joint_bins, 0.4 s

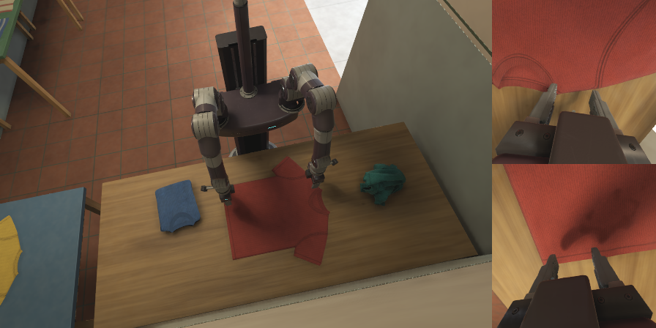R joints 5 33 28 105 2 15 -96, 400 -215 847, -1 1 -100, 100 -1 -1, 60. L joints 4 30 32 100 0 18 -94, 410 213 852, 0 0 -100, -100 0 0, 59. Torso joints 718. Base. Camera 845 -120 2073, -44 2 -90, 20 98 -7

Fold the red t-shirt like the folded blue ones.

127 135 131 124 122 122 134 162 128 135 131 124 128 122 128 160 128 128 128 128
